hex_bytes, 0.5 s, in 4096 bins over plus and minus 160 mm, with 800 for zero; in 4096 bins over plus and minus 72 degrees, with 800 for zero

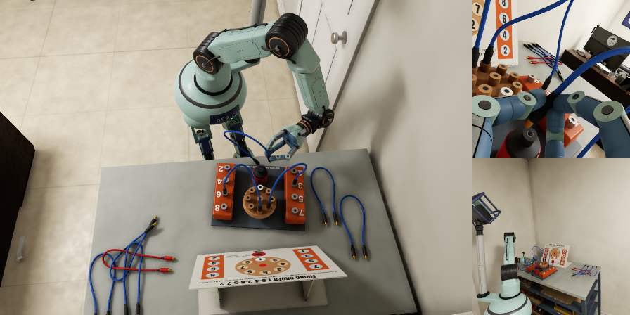R 113 1041 593, -77 6 -63, -63 5 77, 6, tips 0 -14 145, 6 7 144, -4 7 142. Base. Camera 1213, 0 87 49, 100 0 0

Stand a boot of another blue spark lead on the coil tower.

6C682490E83E8B46EDDCF800800800800800800800800800800800800
